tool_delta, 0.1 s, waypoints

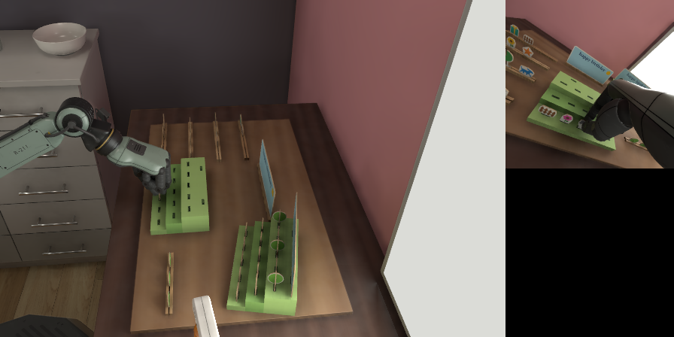R -206 739 829, 13 99 2, 99 -13 -7, 0, tips 20 47 148, 23 62 150, 8 54 76, -14 52 67. Base. Camera 797, 2 63 78, 100 -3 0

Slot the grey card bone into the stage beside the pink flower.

R501501501t501511496i502489496m500500500r500499500 B500500500
